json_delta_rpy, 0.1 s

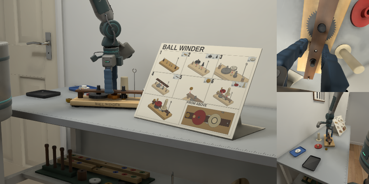R 521 -282 70, 8 2 -100, 94 33 8, 45. Base. Camera -915 -1293 367, 84 52 -18, 52 -85 -1

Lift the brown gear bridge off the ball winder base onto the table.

{"arm": {"grip": 0.31}}
